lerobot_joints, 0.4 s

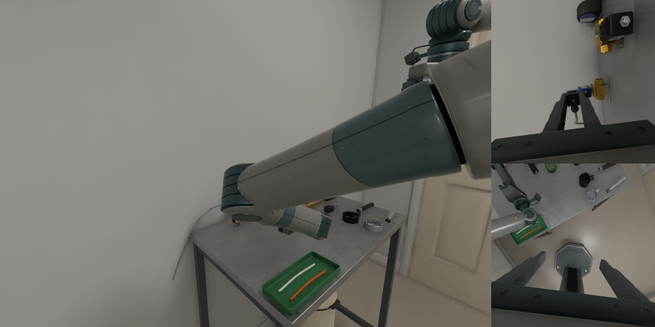R joints 116 9 -94 110 -66 82 -81, 438 66 1248, 0 0 -100, 0 -100 0, 128. L joints 56 44 -98 90 -25 -90 30, 737 448 969, 81 59 -5, -4 -3 -100, 27. Torso joints 842. Camera -71 541 1326, 97 -5 -24, -6 -100 -2
{"right_j1.pos": 116.1, "right_j2.pos": 8.6, "right_j3.pos": -93.7, "right_j4.pos": 110.3, "right_j5.pos": -65.6, "right_j6.pos": 81.7, "right_j7.pos": -80.8, "right_grip.pos": 100, "left_j1.pos": 55.9, "left_j2.pos": 43.8, "left_j3.pos": -98.3, "left_j4.pos": 90.0, "left_j5.pos": -24.9, "left_j6.pos": -90.3, "left_j7.pos": 30.3, "left_grip.pos": 21, "t1.pos": 841.9}

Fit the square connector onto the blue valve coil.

{"right_j1.pos": 116.1, "right_j2.pos": 8.6, "right_j3.pos": -93.7, "right_j4.pos": 110.3, "right_j5.pos": -65.6, "right_j6.pos": 81.7, "right_j7.pos": -80.8, "right_grip.pos": 100, "left_j1.pos": 56.0, "left_j2.pos": 43.5, "left_j3.pos": -99.8, "left_j4.pos": 87.8, "left_j5.pos": -27.4, "left_j6.pos": -90.1, "left_j7.pos": 32.4, "left_grip.pos": 0, "t1.pos": 841.8}
